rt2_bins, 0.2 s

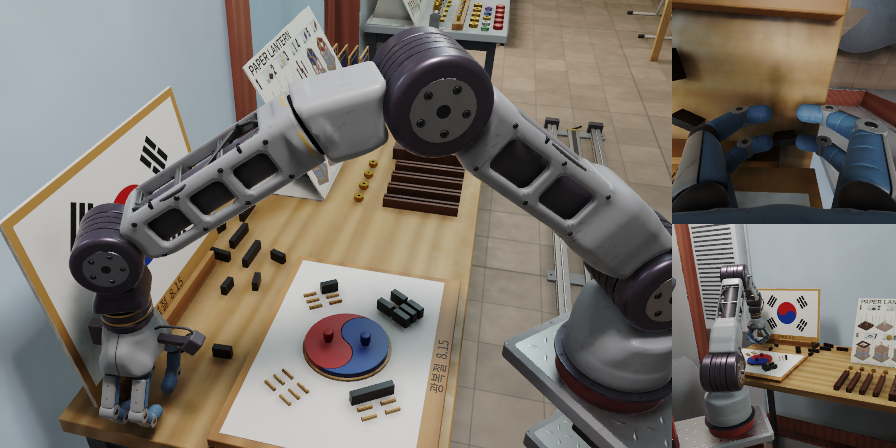R 949 -230 11, 0 0 -100, 63 78 0, 23, tips 18 -19 131, 18 20 131, -18 20 131, -18 -21 131. Base. Camera 1004 362 666, -41 -72 -57, -87 49 0

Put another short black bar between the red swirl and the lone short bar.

0 128 128 128 128 128 128 218 128 129 128 128 127 128 128 128 128 128 128 128 128 128 128
